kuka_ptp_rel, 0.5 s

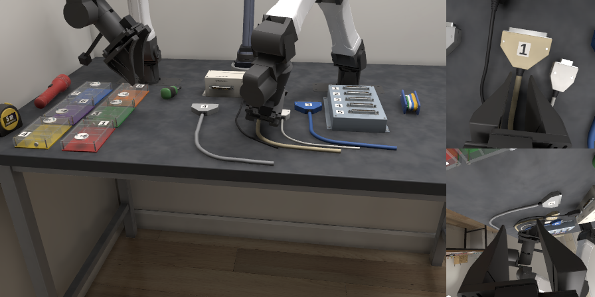R joints -1 2 107 68 50 -85, 347 -232 113, 5 64 -77, -100 9 1, 46. L joints 29 38 84 73 67 25, 307 70 26, -40 -23 -89, -4 97 -23, 26. Camera 1288 142 447, -87 -15 -47, -16 99 -2

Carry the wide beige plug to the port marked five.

L: PTP_REL {A1 0.03, A2 0.44, A3 1.41, A4 -1.95, A5 0.00, A6 0.15}
